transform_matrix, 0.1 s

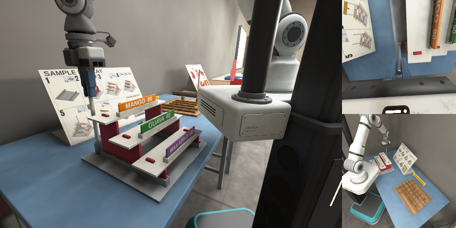R 58 569 1011, 1 0 -100, -63 -77 -1, 11. Base. Camera -419 397 1100, 94 -13 -32, -14 -99 1
matrix: 0.774 -0.633 0.006 0.058 -0.633 -0.774 0.003 0.569 0.002 -0.006 -1.000 1.011; gripper: 0.011
base: 0.000 0.000 0.000

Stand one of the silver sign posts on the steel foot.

matrix: 0.774 -0.633 0.005 0.058 -0.633 -0.774 0.002 0.569 0.003 -0.004 -1.000 1.011; gripper: 0.027
